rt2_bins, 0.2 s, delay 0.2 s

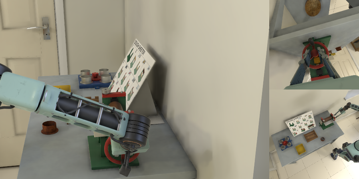R 616 -33 84, 1 79 -62, -100 1 -1, 29. Base. Camera 467 -1086 658, 16 93 -33, 98 -17 -1

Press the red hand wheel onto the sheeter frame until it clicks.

0 128 133 128 128 128 128 253 128 128 128
